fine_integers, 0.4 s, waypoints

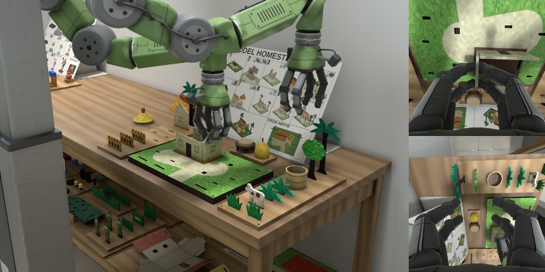R 471 -353 188, 0 0 -100, -100 0 0, 58, tips 18 -37 147, 18 36 147, -18 36 147, -18 -36 147. L 362 -147 75, 0 -1 -100, -1 100 -1, 0, tips 19 7 145, 18 -7 146, -18 -7 145, -18 7 145. Base. Camera -484 -1012 535, 64 68 -35, 73 -69 0
47140,-35308,18801,22207,-22209,29,5766,1842,-3725,14654,1842,3641,14679,-1842,3641,14679,-1842,-3641,14678,36232,-14704,7521,-173,31403,-99,0,1850,721,14536,1842,-696,14577,-1842,-738,14544,-1842,707,14507,0,0,0

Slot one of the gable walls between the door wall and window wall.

47137,-35340,18783,22203,-22207,40,5844,1842,-3708,14653,1842,3676,14682,-1842,3676,14682,-1842,-3676,14682,36221,-14656,7457,-180,31396,-78,315,1850,1053,14573,1842,-956,14634,-1842,-1043,14598,-1842,1029,14560,6,-1,0
